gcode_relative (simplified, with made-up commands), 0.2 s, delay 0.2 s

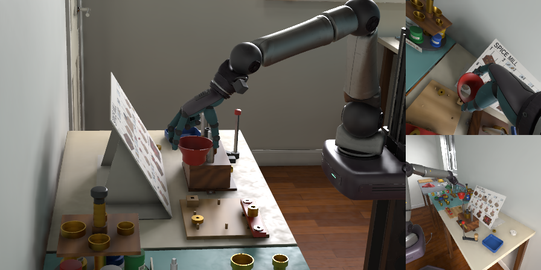R 580 267 203, 0 0 -100, 100 0 0, 83, tips 15 -2 125, 23 98 126, 6 95 125, -10 43 56, -22 42 51. Base. Camera 776 1777 801, -13 -93 -35, -99 12 4

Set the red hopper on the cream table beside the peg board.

G91 G1 X20.0 Y22.0 Z-33.5 A0.0 B0.0 C0.0 S67.5
M100 (thumb) -1.0 -1.5 0.0
M100 (middle) 0.9 0.5 -0.1
